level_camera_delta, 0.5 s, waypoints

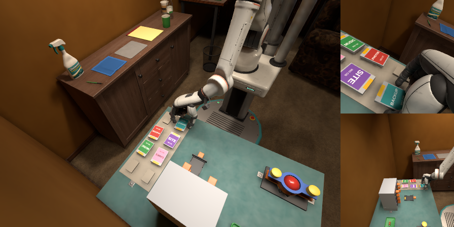R 12 697 492, -12 96 -24, -89 0 45, 40, tips 21 24 176, 22 109 178, 9 62 106, -14 57 94, -30 56 84. Base. Camera 719, -5 78 62, 100 7 0

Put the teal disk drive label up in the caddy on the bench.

R500500500500500500476t500509501i499489500m500500500r500500500l500500500 B500500500
